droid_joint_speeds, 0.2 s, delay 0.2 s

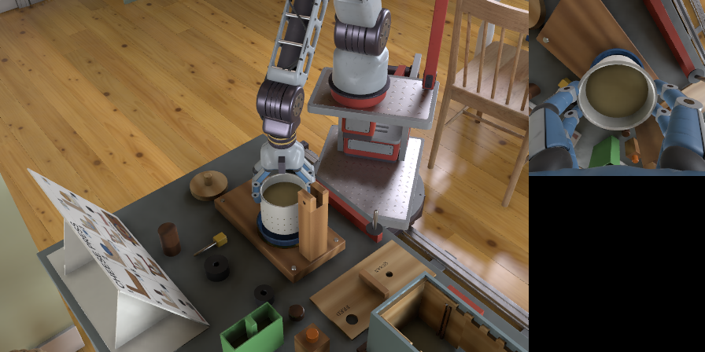R joints 8 27 109 0 44 -113, 800 -73 149, 0 0 -100, -26 97 0, 97, tips 19 -56 147, 18 57 147, -18 56 148, -18 -56 147. Torso joints 404. Base. Camera 1705 223 1087, -69 -26 -68, -30 95 -5

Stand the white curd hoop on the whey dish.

[0.01, 0.06, 0.02, 0.00, -0.08, -0.01, 0.35, 0.000, 0.000, 0.000, 0.000, 0.000, 0.000, 0.000, 0.000, 0.000, 0.000, 0.000, 0.000, 0.000, 0.000, 0.000, 0.00]
